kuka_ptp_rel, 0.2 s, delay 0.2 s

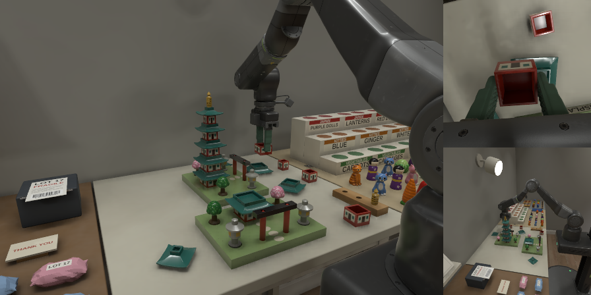R joints 8 61 55 0 64 90, 705 -151 80, 1 0 -100, -99 13 -1, 43. Torso joints 474. Base. Camera -72 392 333, 86 -43 -26, -45 -89 -2

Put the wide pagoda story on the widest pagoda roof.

PTP_REL {A1 -1.16, A2 -5.16, A3 9.03, A4 -0.17, A5 -3.63, A6 0.43}
GRIP(37.3)
